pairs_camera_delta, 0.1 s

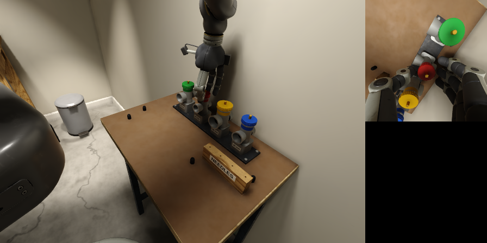R 83 -109 674, -6 77 64, 44 -55 71, 50, tips 0 -38 176, 30 36 178, 0 36 178, -30 36 178. Camera 458, 3 -79 -61

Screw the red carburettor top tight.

position x=+1 y=+0 z=+1 rotation rx=+0.8 ry=-21.8 rz=-16.8 grip=+1 thumb thumb_x=+0 thumb_y=+0 thumb_z=+0 index index_x=+0 index_y=+0 index_z=+0 middle middle_x=+0 middle_y=+0 middle_z=+0 ring ring_x=+0 ring_y=+0 ring_z=+0
